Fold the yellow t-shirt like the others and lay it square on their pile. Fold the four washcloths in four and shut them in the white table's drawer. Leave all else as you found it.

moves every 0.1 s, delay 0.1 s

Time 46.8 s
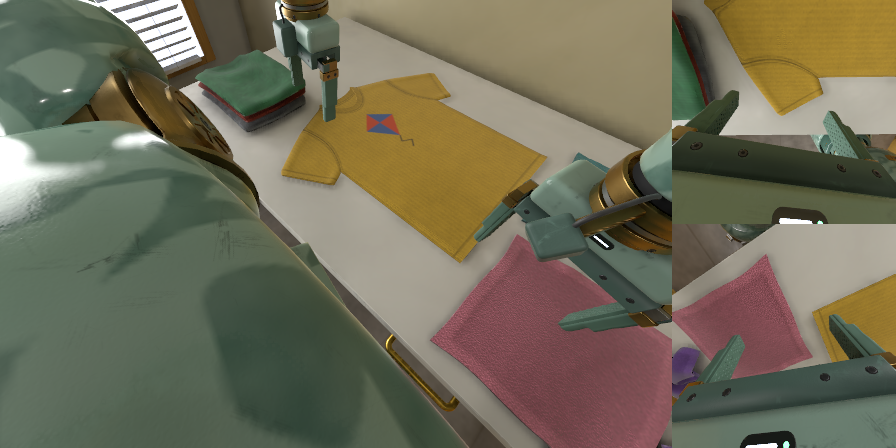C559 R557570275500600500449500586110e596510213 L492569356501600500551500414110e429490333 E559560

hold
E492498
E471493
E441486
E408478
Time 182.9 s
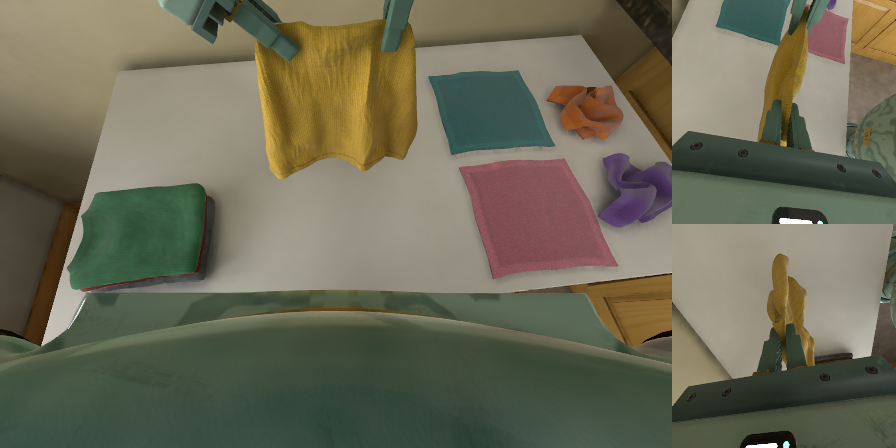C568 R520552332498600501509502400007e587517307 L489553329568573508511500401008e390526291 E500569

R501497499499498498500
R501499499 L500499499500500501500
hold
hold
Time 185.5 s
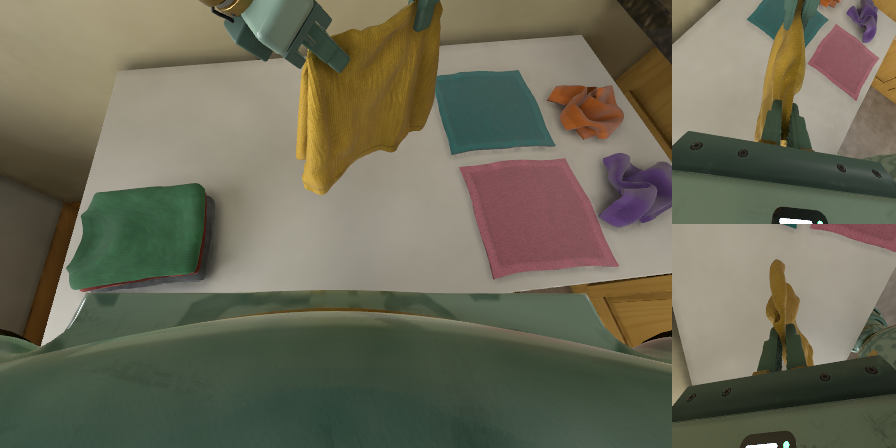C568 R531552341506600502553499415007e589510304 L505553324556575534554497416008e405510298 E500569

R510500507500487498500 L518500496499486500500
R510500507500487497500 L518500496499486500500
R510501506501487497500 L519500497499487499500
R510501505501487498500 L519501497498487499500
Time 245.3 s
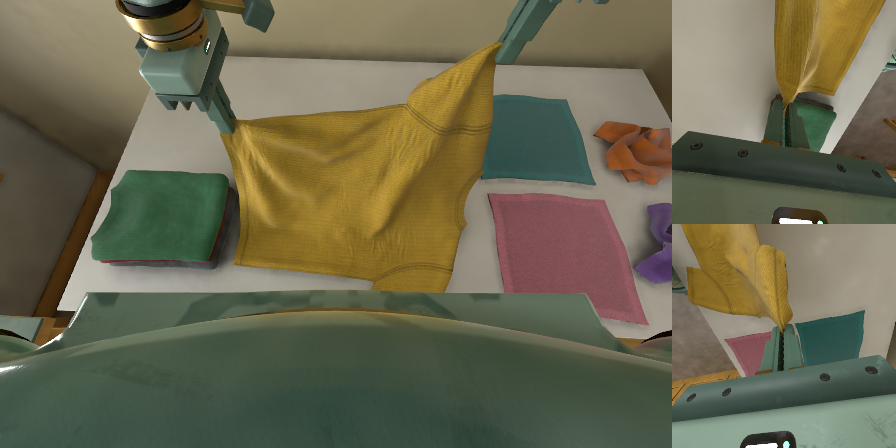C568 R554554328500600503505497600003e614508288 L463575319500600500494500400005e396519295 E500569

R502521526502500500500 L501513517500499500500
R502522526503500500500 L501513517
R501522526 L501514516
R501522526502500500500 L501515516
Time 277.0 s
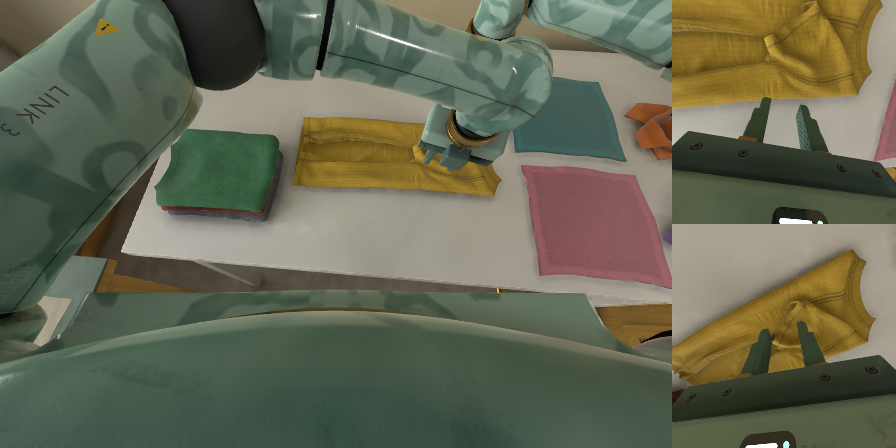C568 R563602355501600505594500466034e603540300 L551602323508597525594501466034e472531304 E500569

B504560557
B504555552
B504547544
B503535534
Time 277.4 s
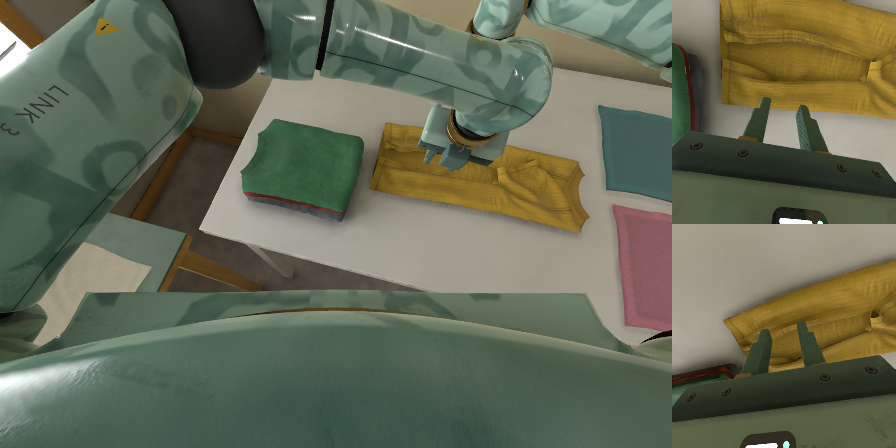C568 R564601355502600505594500466034e606540299 L552602323509597525594500466034e475531304 E500569

B502521521
hold
hold
hold
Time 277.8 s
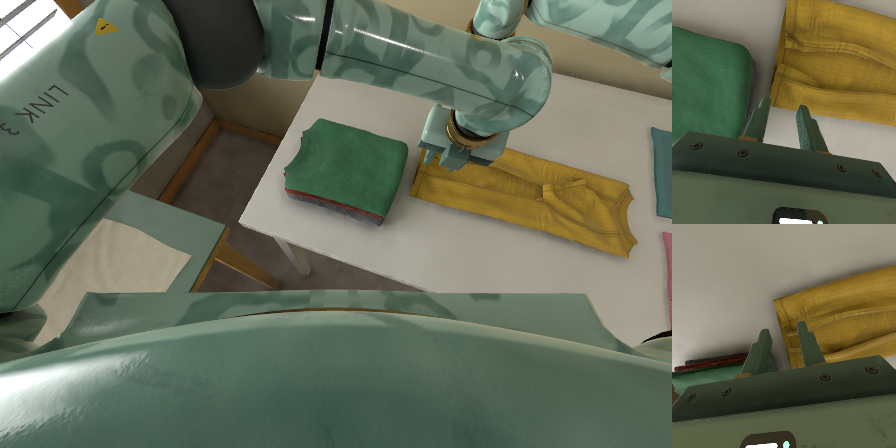C568 R564601356502600505594500466034e609540297 L552602323509597525594500465034e478531304 E500569

hold
hold
hold
hold
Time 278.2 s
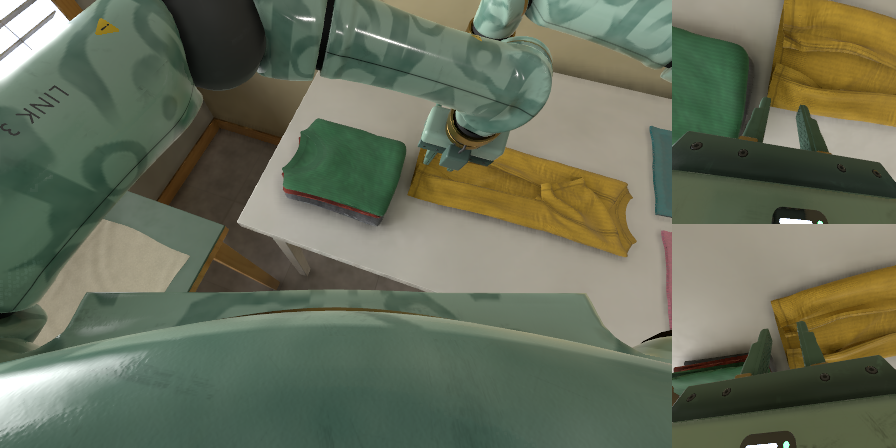C568 R564601356502600505594500466034e609540297 L551602323509597525594500466034e478531304 E500569

hold
hold
R499506500 L499506500
R499514500 L499514500
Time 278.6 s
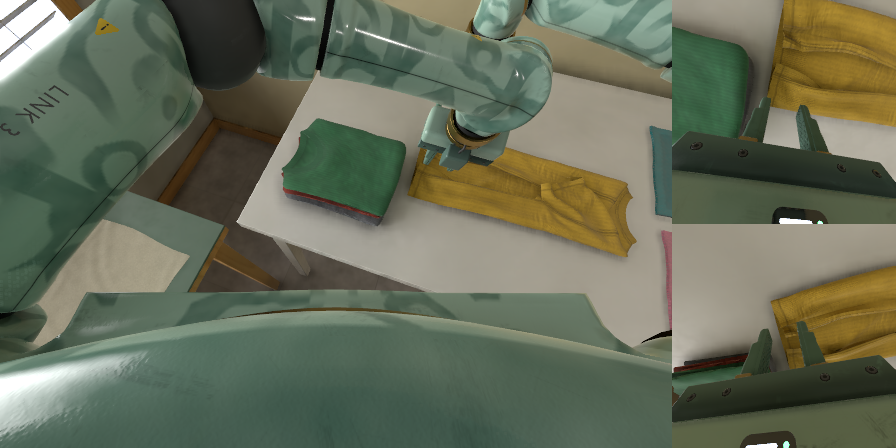C568 R564602356502600505594500466034e609540297 L551602323509597525594501466034e478532304 E500569

R498522500 L498522500
R497526500 L498526500
R496528500 L498528499
R497528500 L498527500e499522498
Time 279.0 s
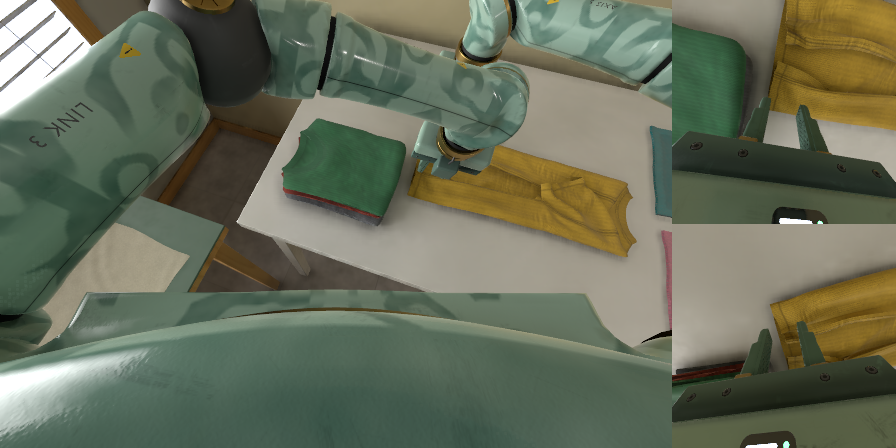C568 R563612356502600505594500466034e606546298 L551612323508597525594501466034e478539303 E500569

R498523500 L498522500500499499500e497522499
R498515500 L498514500e497517499
R499507500 L499507500
hold
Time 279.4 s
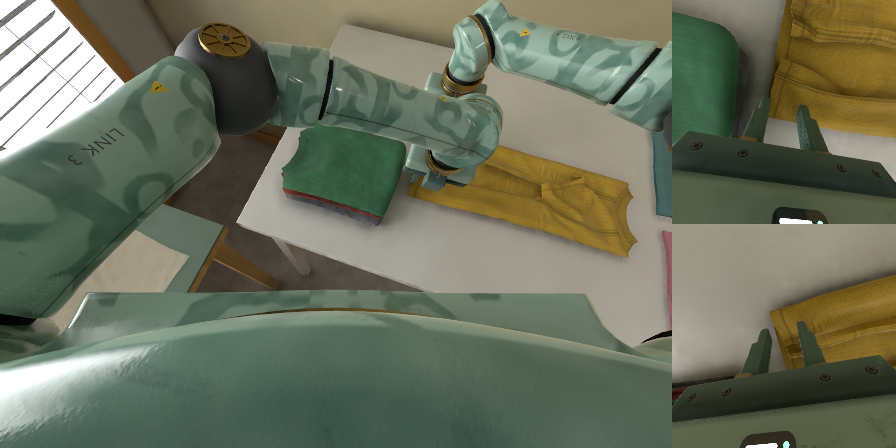C568 R562620356502600505594500466034e605550298 L550620323509597524594500466034e477546303 E500569

hold
hold
R501502498 L500502498
R503506496 L500505496
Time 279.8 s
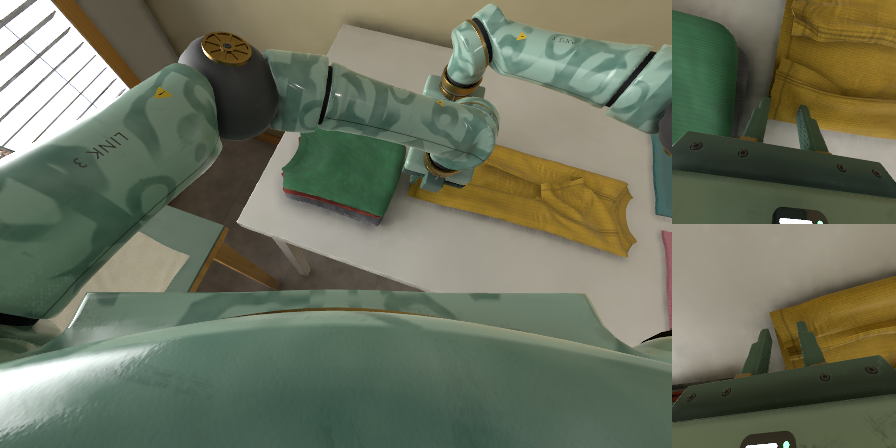C568 R562621356502600505594500466034e605550298 L550621323509597525594500466034e477546303 E500569

R505508495 L500507496
R504507496 L500506497500501500500
L500504498
R500501499
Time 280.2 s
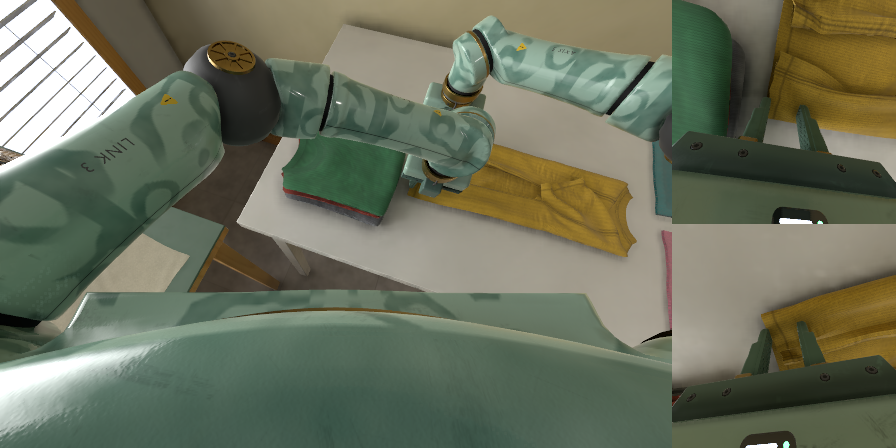C568 R563624355502600505594500466034e606552297 L550624322509597524594500465034e478548302 E500569

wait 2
R500499499
R500500499
R500501499 L500501500
R500502500 L500502500
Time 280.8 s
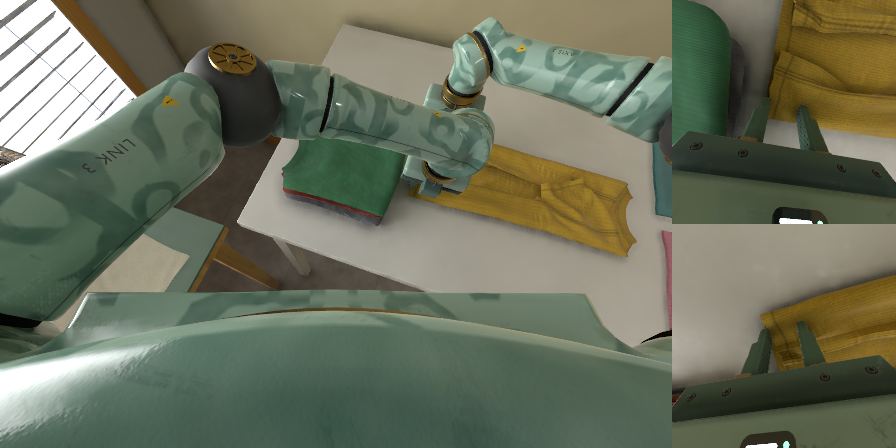C568 R564625354502600505594500466034e606552297 L550624322509597524594500465034e478548302 E500569

R500503500 L500502500
R500503500 L500502500
R500502500 L500502500
R500502500 L500502500
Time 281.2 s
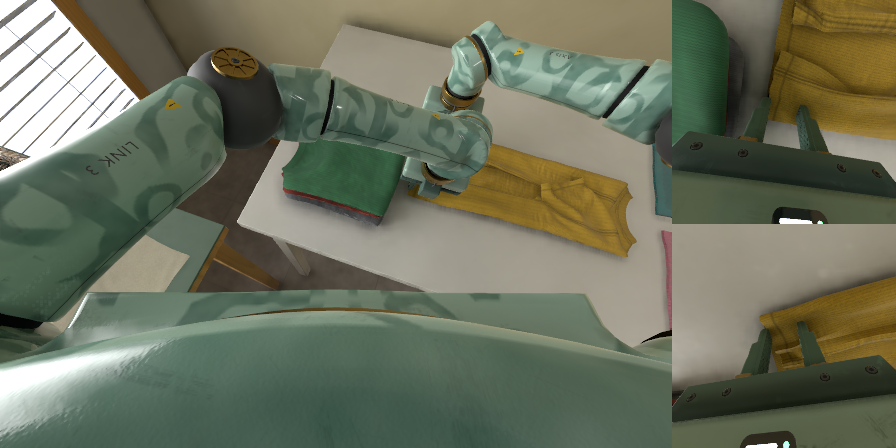C568 R564626355502600505594500466034e606552297 L550625322509597524594500465034e478549302 E500569

L500502501
R500502500
hold
hold
R500502500500500500490 L500500500500500500490
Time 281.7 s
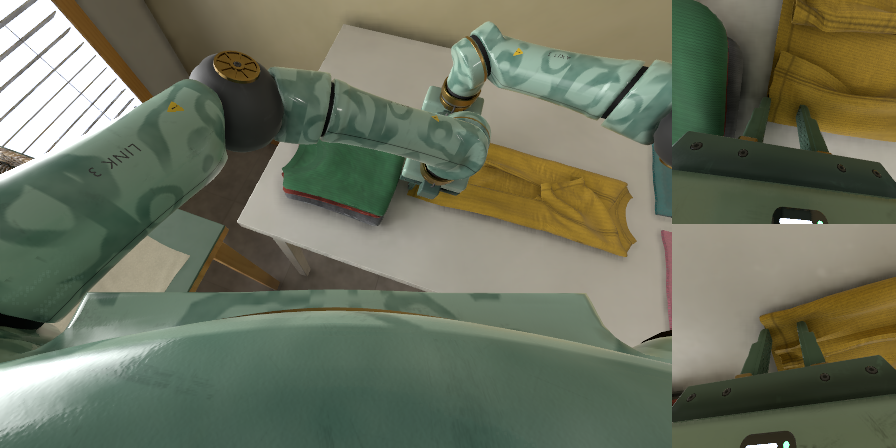C568 R564626355502600505594500466034e606553297 L550626323509597524594500465034e478550302 E500569

R500502500500500500490 L500501500500500500490
R500502500500500500490 L500501500500500500490
R500502499500500500490 L501502500500500500490
R500502499500500499490 L501502500500500500491
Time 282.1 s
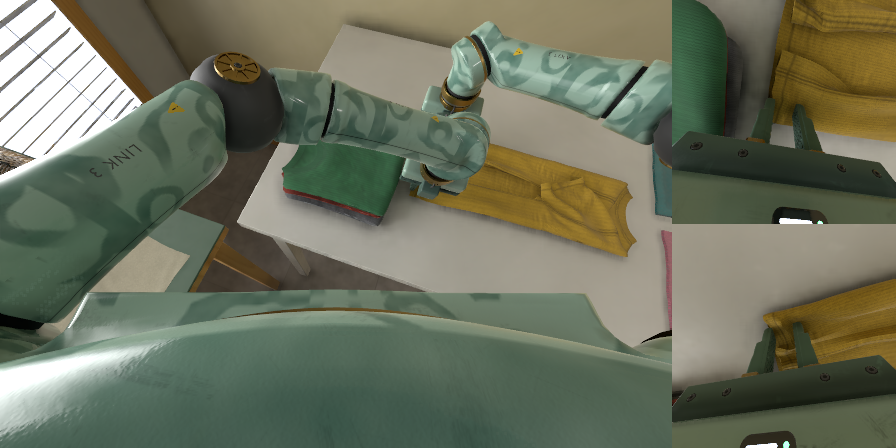C568 R563626355501600505594500466016e606553297 L550626323509597524594500465014e478550302 E500569

R501503499500500499492 L500502500500500500493
R501503500499500500494
R501502500 L500502500499500500495
R500502500500500500500
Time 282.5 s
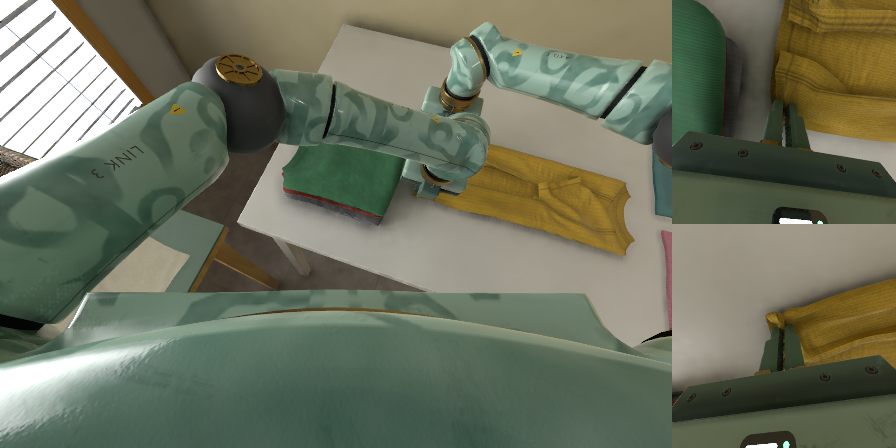C568 R564626355502600504594500466004e605553297 L550627323509597525594500465002e478550302 E500569

hold
L500503500
hold
R501503500 L500502500
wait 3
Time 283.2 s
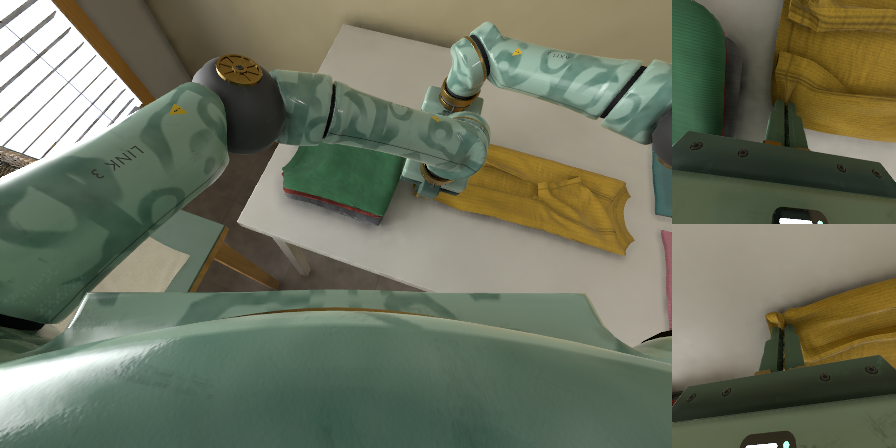C568 R563626355502600505594500466004e606553297 L550627323509597524594500465002e478550302 E500569

R501502500
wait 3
L500503500
hold
R500503500
hold
L500502500
hold
R501502500
L500503500
hold
hold
L500502500
hold
R500503500
L500503500
hold
R501502500
hold
L500502500
R500503500
hold
hold
L500503501
hold
R501502500 L500502500
hold
R500503500 L500503500
hold
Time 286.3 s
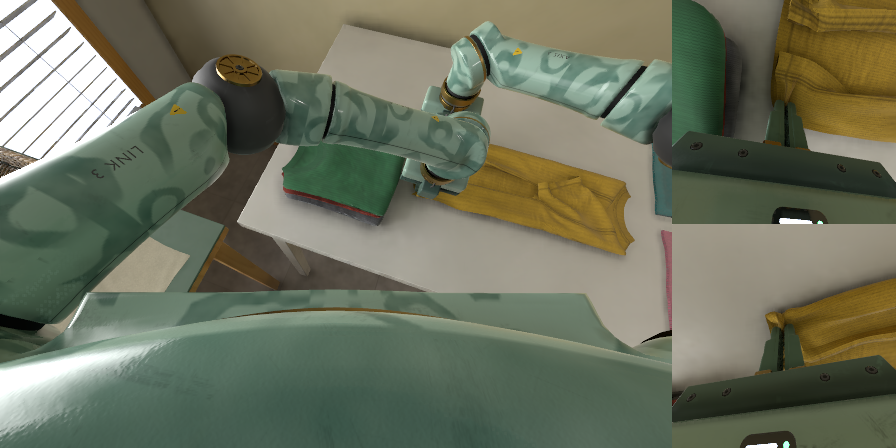C568 R563626355502600505594500466004e605553297 L550627323509597524594500465002e478550302 E500569

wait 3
L500502500
R501502500
hold
L500503500
hold
R500503500
hold
L500502500
hold
hold
L500503500
R501502500
hold
hold
R500496499 L500497500500499500500
R500490499 L500490500
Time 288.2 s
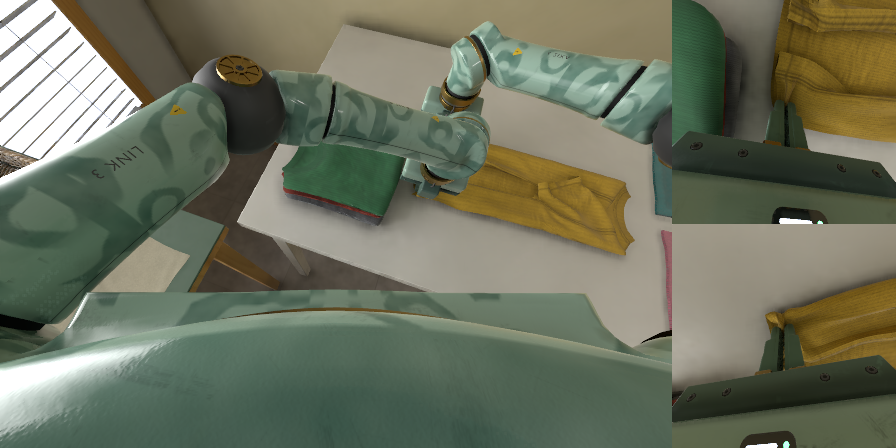C568 R564626355502600505594500466004e606552297 L550627323509597524594500465002e478550302 E500569

R500482498 L499481499
R498475496 L498475496501500500500
R496473496 L496474495
R494475495 L493475495
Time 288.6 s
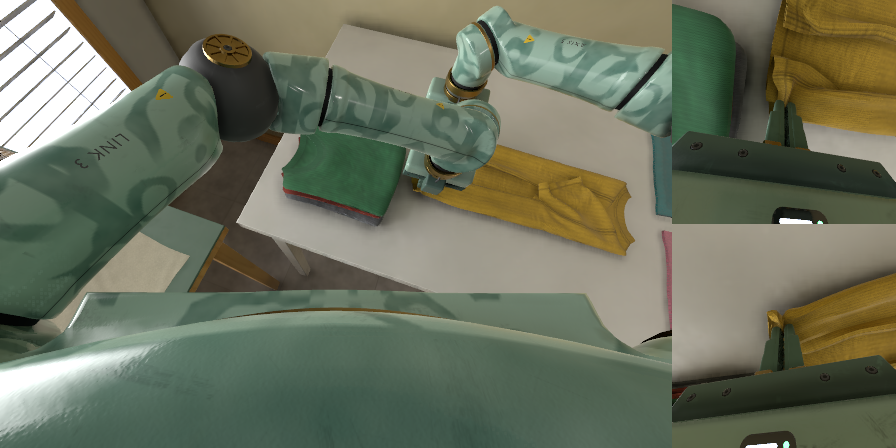C568 R563617354502600505594500466004e608547297 L550618322509596525594500466002e476544304 E500569

R492476494 L491476495
R490476493 L490477494
R488478492 L488478493
R487480492 L486480492
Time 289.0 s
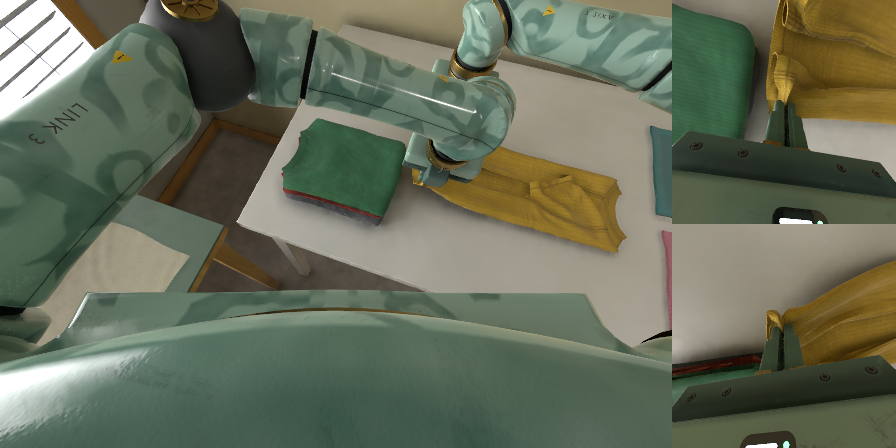C568 R559607351502600505594500466004e609542297 L546608319509596525594500466002e471536307 E500569

R488485493 L487485493
R490489495 L491490495
L496495497
R498498499
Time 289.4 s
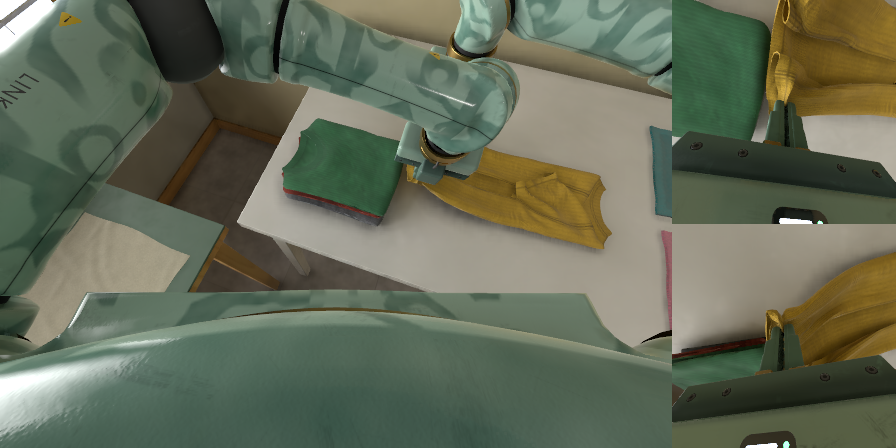C568 R555601349502600505594500466004e608540298 L541602317509597525594500466002e468532308 E500569

hold
hold
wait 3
R495498495 L495497495
R489495489 L489495489
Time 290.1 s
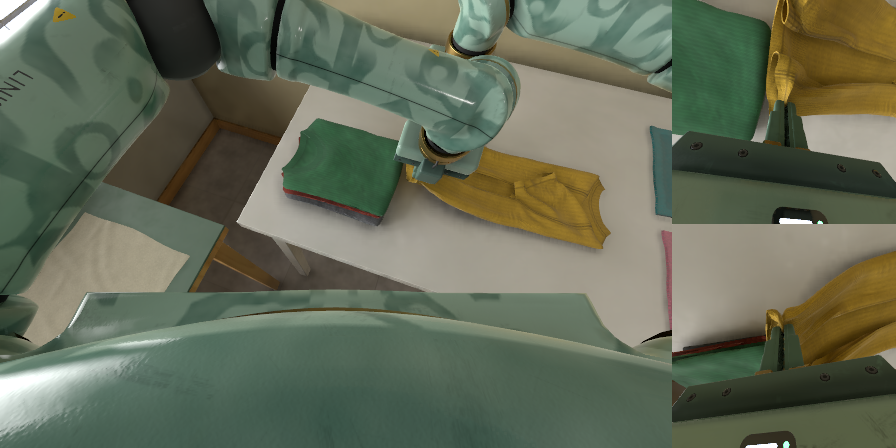C568 R554601348502600505594500466004e607540298 L541602316509597524594500466002e467532308 E500569

R482492484 L482493485
R477492482 L477493482
R474494482 L473494482
R472496483 L472496484500501500500
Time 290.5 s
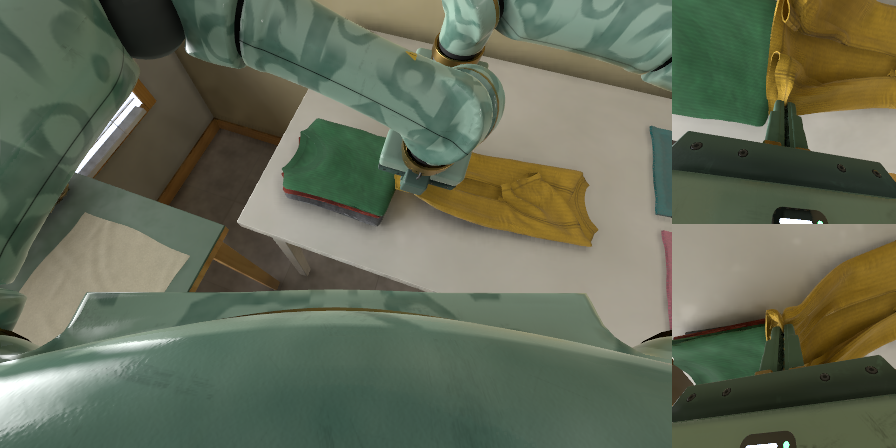C568 R545598341502600505594500466004e605539300 L532599309509596525594500466002e460527310 E500569

R471497486 L471498487
R470498489 L469498490
R469499493 L468499494
R468500496 L468500497
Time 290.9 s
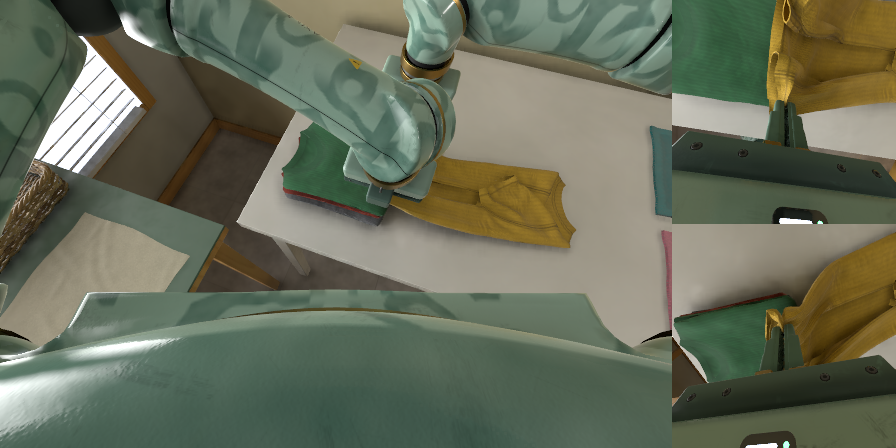C568 R532598336502600505594500466004e597540304 L519599304509596525594500466002e449524312 E500569

R468500500 L468500501
R469500504 L469500505
R476499505 L476500506
R484499504 L484500505
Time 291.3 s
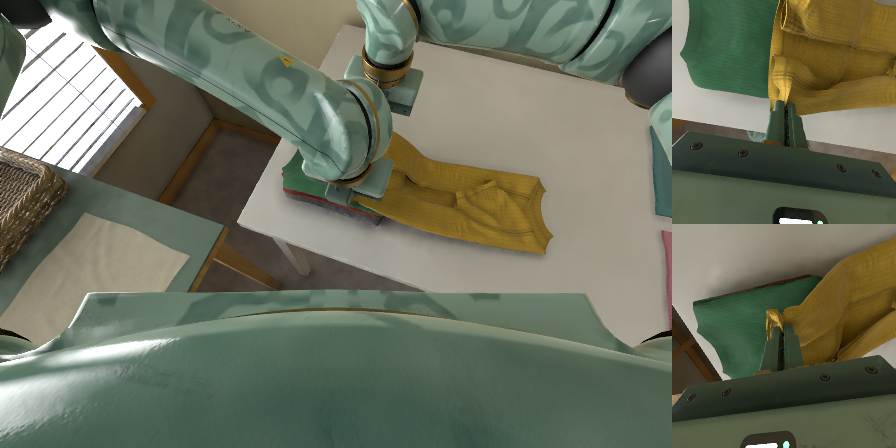C568 R520598337502600504594499466004e586540308 L506599305509597524594499465002e437523311 E500569

R492500502501500501500 L492499503
hold
hold
R500499500 L500500499
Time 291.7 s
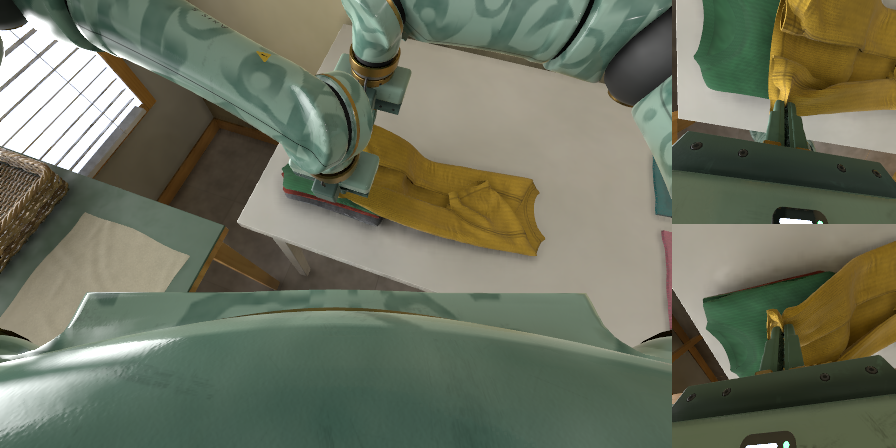C568 R518598338501600505594500466004e584541309 L504599306509597524594500466002e434523311 E500569

R500499500 L500500499
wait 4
R494500502 L494500502
R488501505 L488500505
R481503508 L481502508500499500500
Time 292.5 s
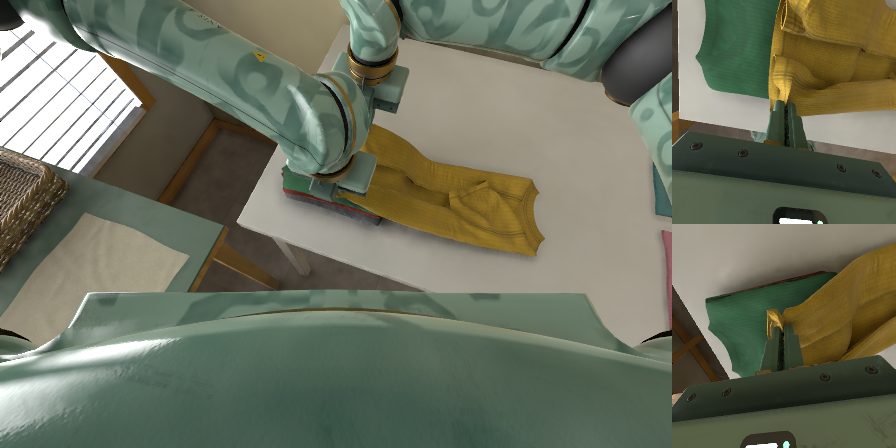C568 R515598339501600505594500466004e581541310 L502599307509597524594500466002e431524311 E500569

R478504511 L477504511
R477507513 L477506513
R477509513 L478508514
R479511514 L479511514
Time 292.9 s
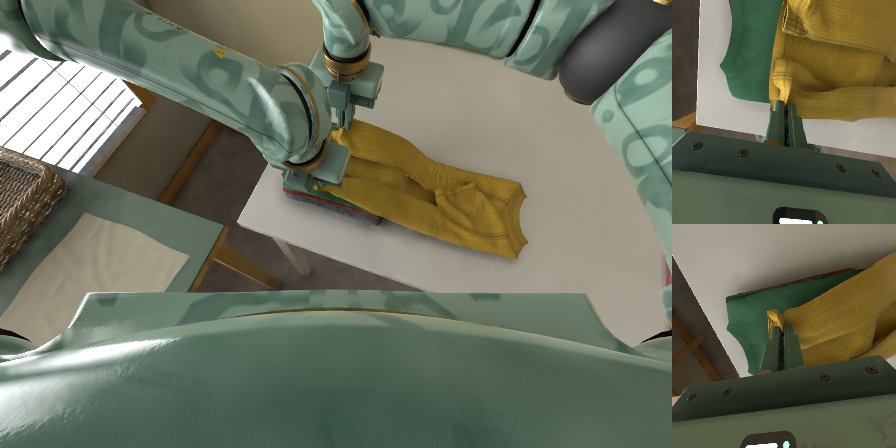C568 R506601345502600505594500466004e570542311 L493601312509597524594499466002e421526309 E500569

R481512514 L480513514
R483514514 L482515515501500501500
R484515514 L484516514
R487513510 L488513510
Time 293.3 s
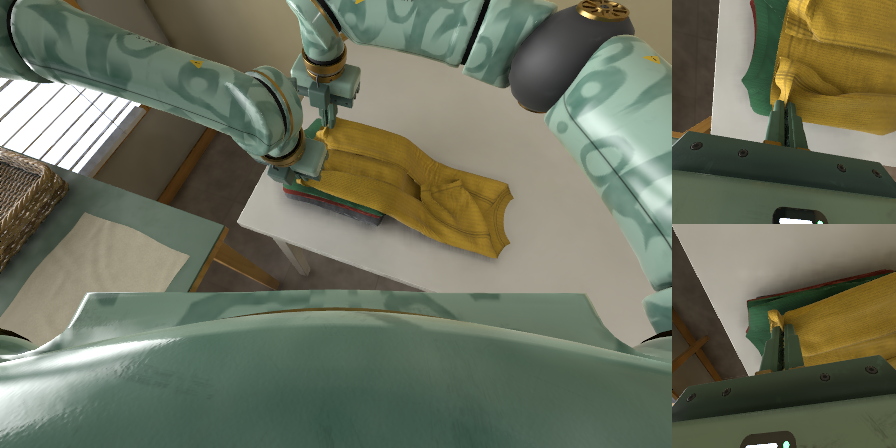C568 R498607351502600504594500466004e559545311 L485608319509597524594500466002e413531306 E500569

R491509505 L491509505
R496504502 L495504502
R499501501501500500500
hold
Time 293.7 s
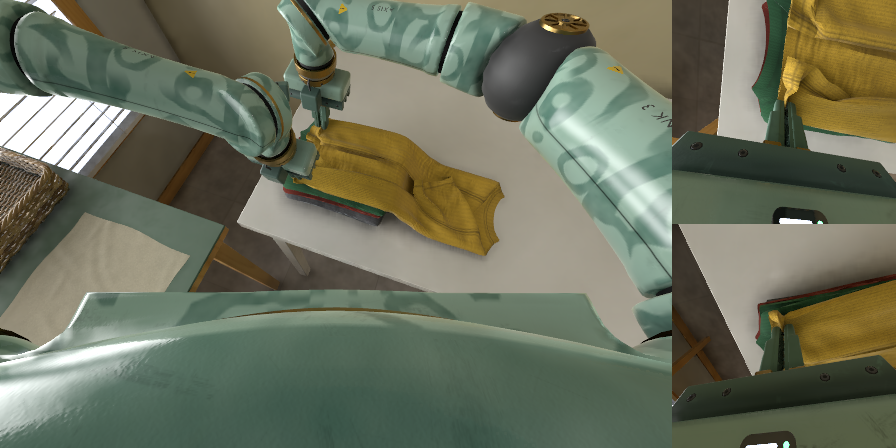C568 R496610352502600505594500466004e555547310 L482610320509597525594500466002e410533305 E500569

hold
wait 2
R495499501500500500526 L495500501500500500528
R490499503 L490499503
R484499505500500499500 L485500506499500499500
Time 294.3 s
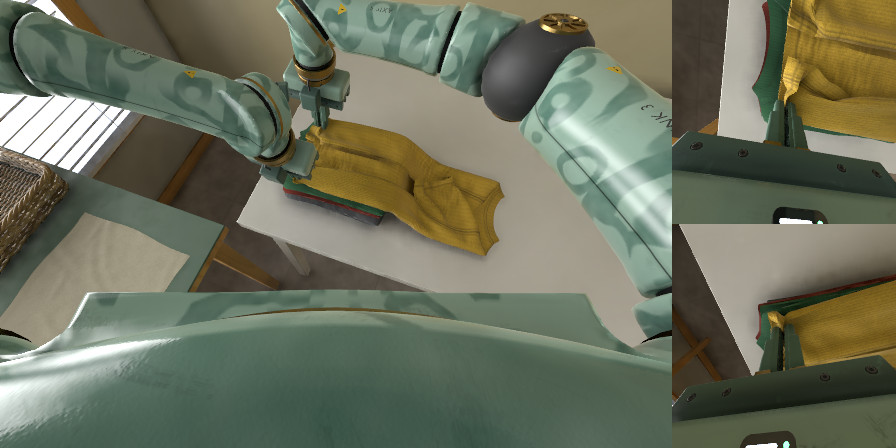C568 R494610353502600505594500466029e552547310 L481610320509597525594500466027e408533304 E500569

R482500506 L482500507
R480501507 L480501507500500500500
R481501507 L480501507
R483497506 L483497506
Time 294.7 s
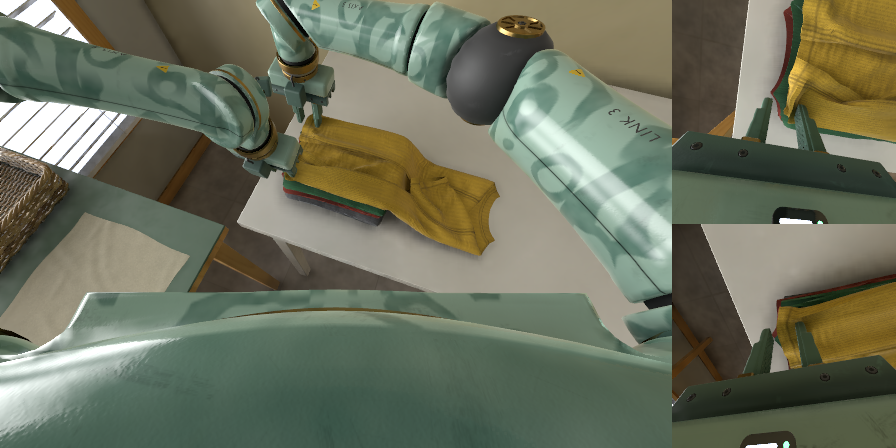C568 R487610356503600505594499466030e539546307 L474610323510597524594499466031e401534300 E500569

R486491504 L486491505
R492484502 L492485502500500501500
R499480501 L498480500
R504479499 L504479499
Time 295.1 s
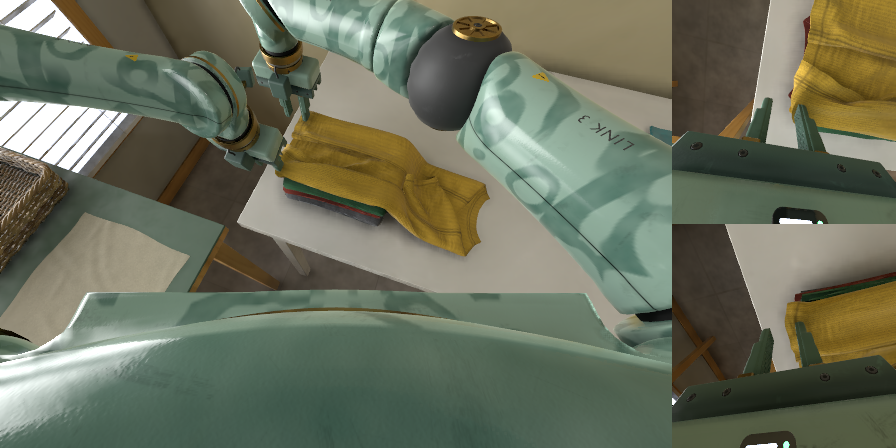C568 R482606357503600505594499466030e534542305 L469606325509597524594499466030e398530297 E500569

R507480497 L507480498
R507485497 L507485497
R506490498 L506490497
R503495498 L503495498
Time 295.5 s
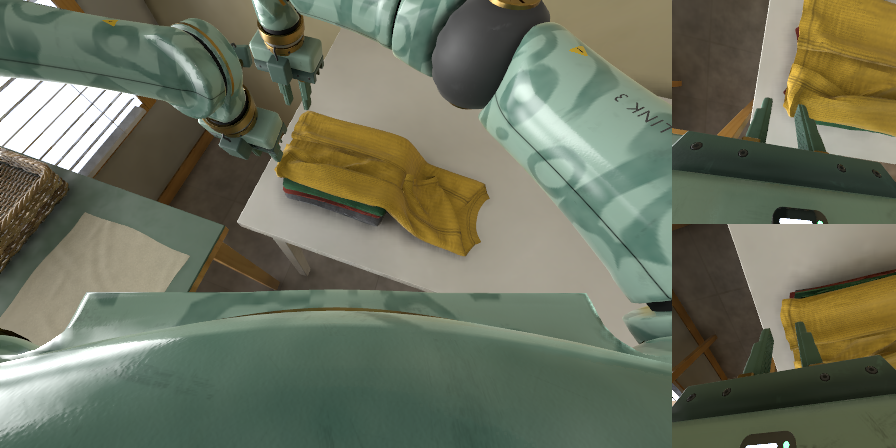C568 R484598356502600505594500466030e539539308 L471599324509597524594500466030e399526298 E500569

hold
hold
hold
R510499497500499500500 L511499496500499500500
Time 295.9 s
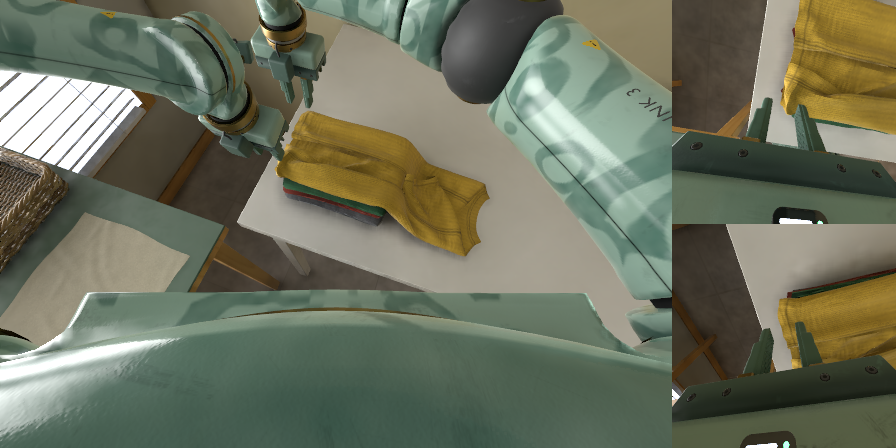C568 R485598356502600505594500466030e540539308 L472598324509597524594500466030e399525298 E500569

R521499495500497500500 L524499492500498500500
R534499492499496500500 L537499487500496500500
R540499489499496500500 L545499484500495500500
R543499488500495500500 L548498482500495499500
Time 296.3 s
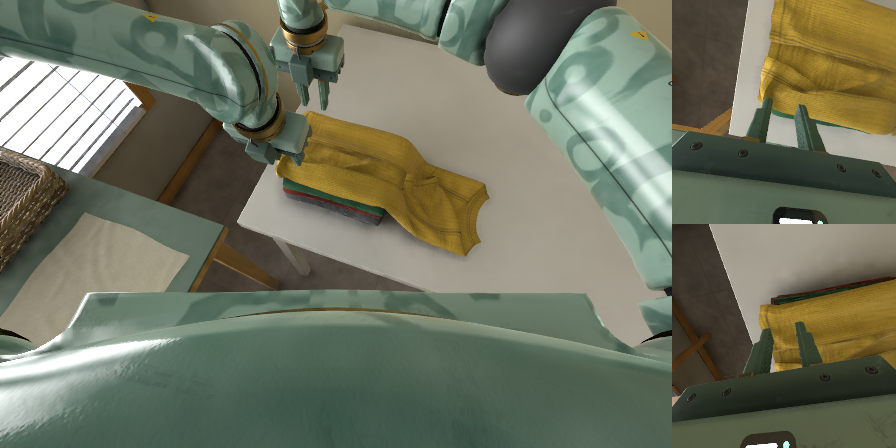C568 R497597353502600505596499471030e557538311 L485598319507597524596500471030e413523306 E500569

R543499488500495500500e551503500 L548498482500496499500
R543499488499495500500 L548498482500496500500
R543499488499495500500 L548498482500495500500
R544499488499495500500 L548498482500495499500
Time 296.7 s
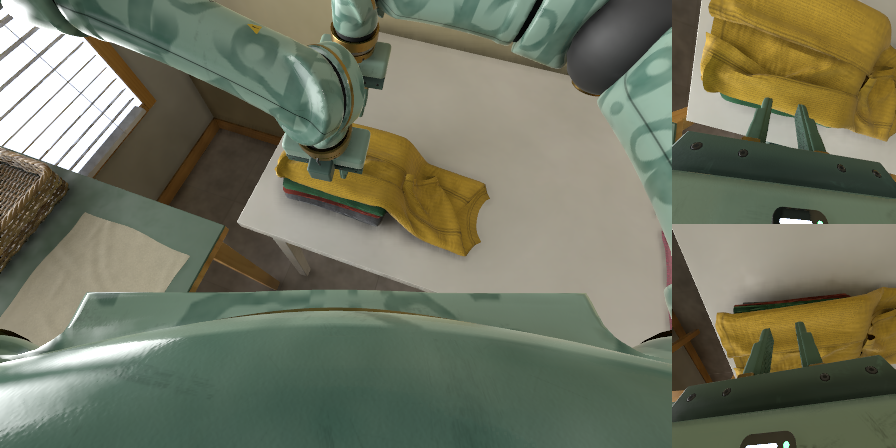C568 R516597348501600505598500478030e578539310 L506597312505597525598500478030e437520311 E500569

R544499488499495500500 L547498482500496499500
R543499488499495500500 L547498482500496500500
R542498489499495500500 L547498482500495500500
R542498488500495500500 L547498482500495499500e549503489
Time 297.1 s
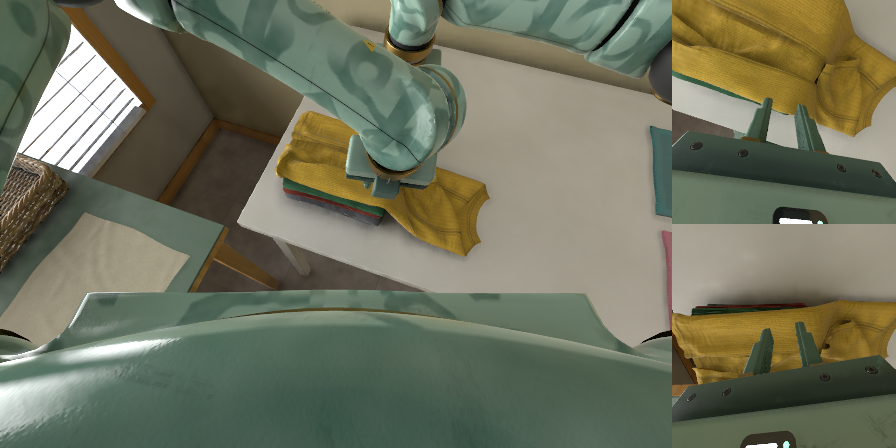C568 R534597344501600505599500485030e596538305 L526597306503597526599501485030e460518309 E500569

R541499488500496500500 L545499483500496499500e545506487
R533499491499497500500 L536499486500497499500e535505488
R523499494499497499500 L525499490500498499500
R511500497 L511499495
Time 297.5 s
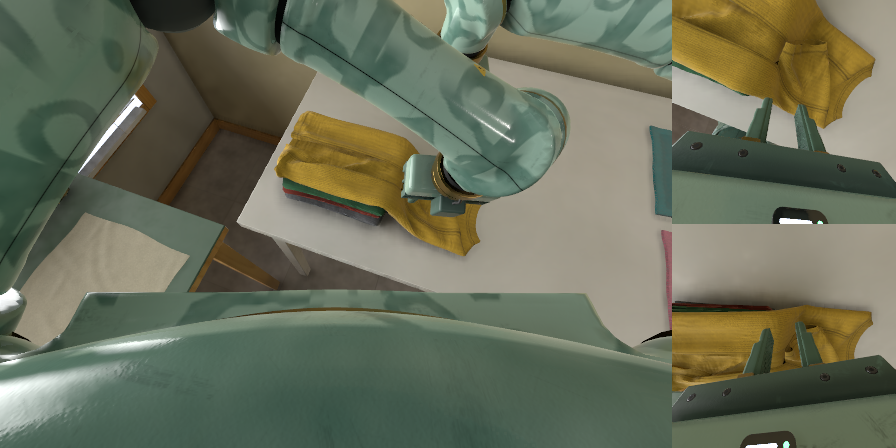C568 R548596340500600505600500491030e608537298 L542597300502597526600500490030e475520304 E500569

L503499499
L500499500500500500500
hold
hold
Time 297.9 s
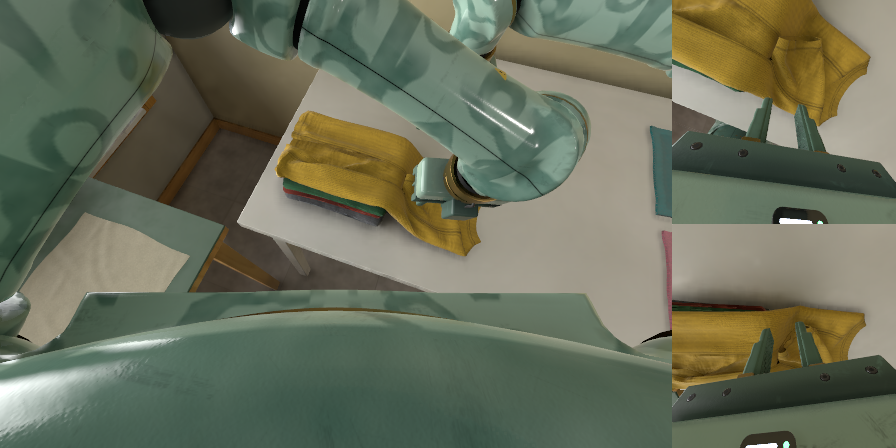C568 R549597340501600505600500491030e609537297 L543597300502597526600500491030e477520303 E500569

B500500499
B500500490
B499500473
R501499499 B499499456
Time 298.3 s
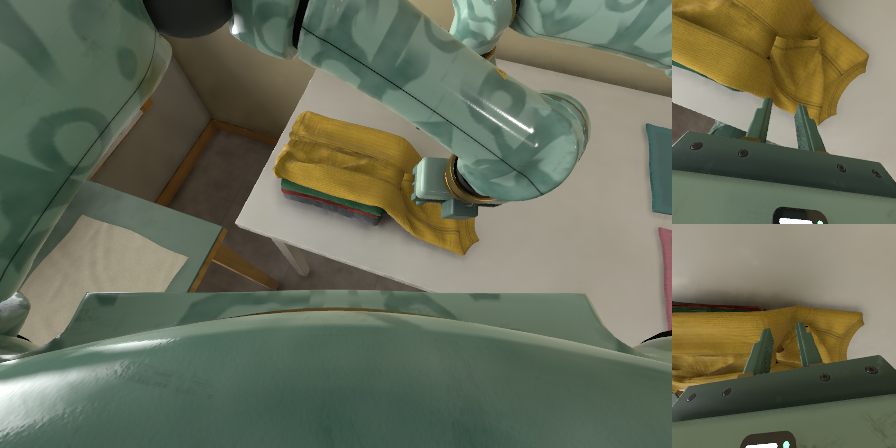C568 R549597339501600505600499491030e609537297 L543597300503597526600500491030e477520303 E500569

B499499444
B499499440
B499499443
B499499456
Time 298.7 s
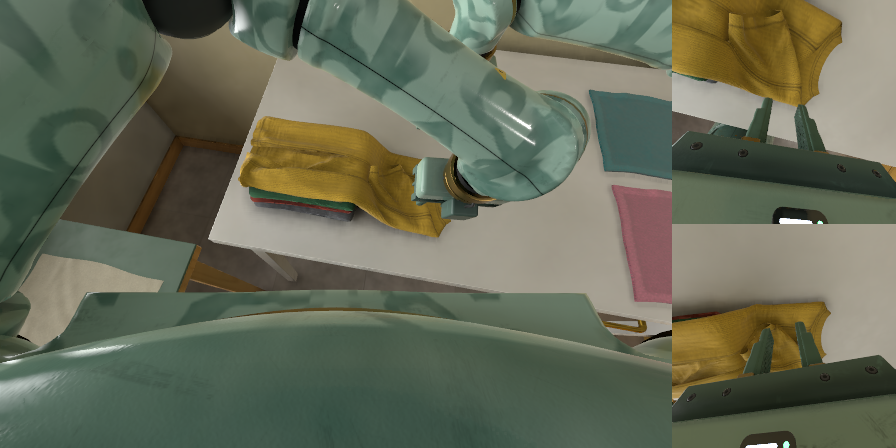C568 R549596340501600505600500491030e609537297 L543597300502597526600500491030e477520304 E500569

B499500472
hold
R498499500500500500500
hold
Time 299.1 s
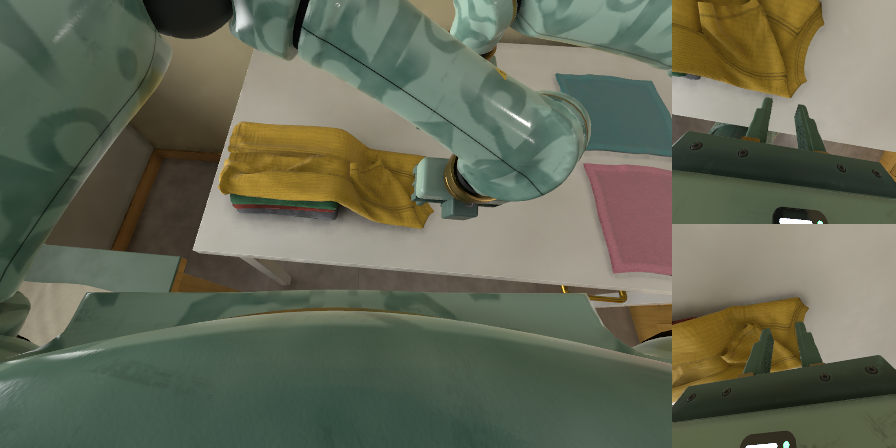C568 R549596340501600505600500491030e609537297 L543597300502597526600500491030e477520304 E500569

hold
R501500499
hold
hold
R500508499 L500508499
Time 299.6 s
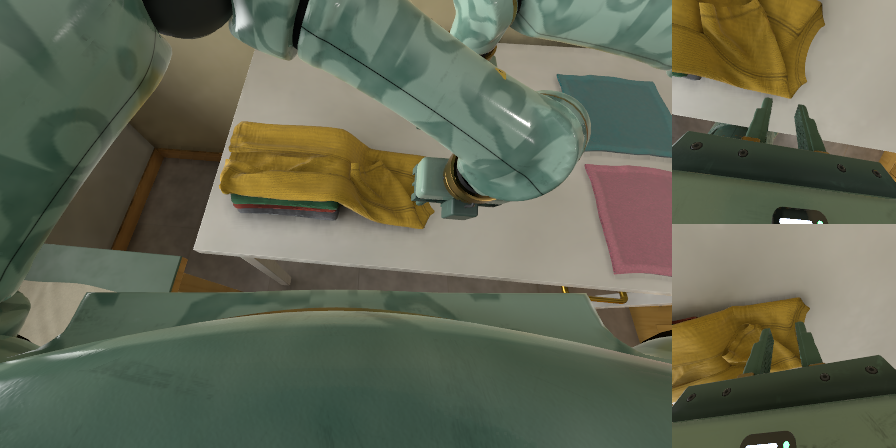C568 R549596339501600505600500491030e609537297 L543597300502597526600500491030e477520304 E500569

R501517499 L501517499
R501527499 L501526499e503522501
R501533499 L501532500e500535503
R501536499 L501536499e499540502
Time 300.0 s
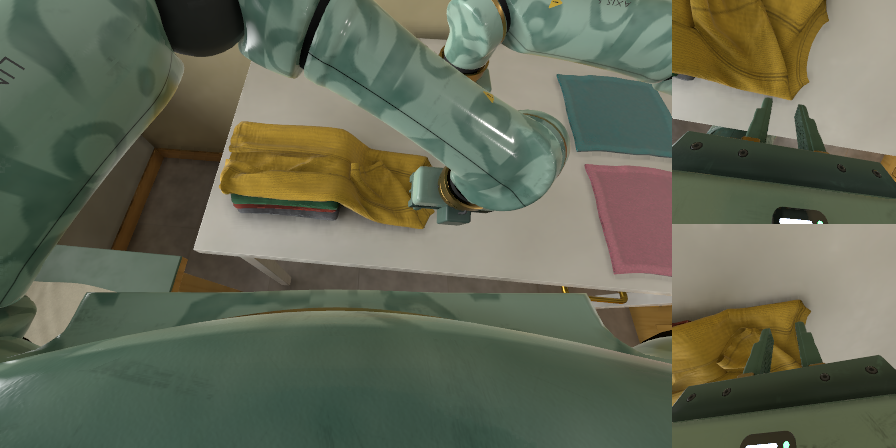C568 R550605339501600504600500491030e609543297 L543605300502597526600500491030e478530304 E500569

R501535499501501500500 L501535500e499542499
R501527499 L501526499500500499500e496538498
R501519499 L500518499e495530498
R500510499 L500509500e497517499
